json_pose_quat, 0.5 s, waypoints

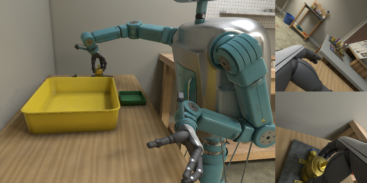R 515 -531 74, 0 0 -100, -65 -76 0, 60, tips 16 9 124, 21 83 125, 4 84 126. L 362 399 78, 88 46 -13, 47 -87 17, 96, tips 15 12 123, 21 -106 124, 4 -106 125. Base. Camera 522 797 390, -19 -93 -33, -98 18 4
{"right": {"position": [0.515, -0.531, 0.074], "rotation": [0.001, 0.938, -0.347, 0.002], "gripper": 0.060, "thumb": [0.016, 0.009, 0.124], "index": [0.021, 0.083, 0.125], "middle": [0.004, 0.084, 0.126]}, "left": {"position": [0.362, 0.399, 0.078], "rotation": [0.102, -0.712, -0.238, -0.653], "gripper": 0.096, "thumb": [0.015, 0.012, 0.123], "index": [0.021, -0.106, 0.124], "middle": [0.004, -0.106, 0.125]}, "base": [0.000, 0.000, 0.000]}

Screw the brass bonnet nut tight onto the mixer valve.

{"right": {"position": [0.515, -0.527, 0.073], "rotation": [0.001, 0.983, 0.184, 0.002], "gripper": 0.061, "thumb": [0.015, 0.009, 0.124], "index": [0.021, 0.085, 0.125], "middle": [0.004, 0.085, 0.125]}, "left": {"position": [0.362, 0.400, 0.078], "rotation": [0.102, -0.711, -0.239, -0.653]}}
